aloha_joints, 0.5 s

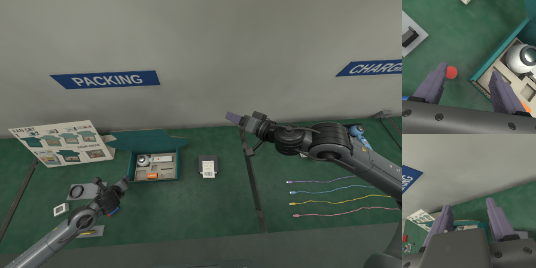R joints 50 68 -51 135 -40 -29 141, 502 -153 451, 71 50 -50, 12 -78 -61, 54. L joints -34 66 -14 123 -6 -60 -80, 329 424 139, 46 31 -83, 56 -83 1, 67. Torso joints 666. Base. Camera 222 -4 898, 44 -3 -90, -6 -100 0
[-0.592, 1.158, -0.252, 2.154, -0.109, -1.052, -1.404, 0.71, 0.868, 1.181, -0.889, 2.354, -0.698, -0.503, 2.455, 0.58, 0.666, 0.000, 0.000, 0.000]

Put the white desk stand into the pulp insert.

[-0.792, 1.179, -0.182, 1.986, 0.392, -1.071, -1.250, 0.76, 0.866, 1.181, -0.890, 2.354, -0.697, -0.505, 2.453, 0.58, 0.666, 0.000, 0.000, 0.000]
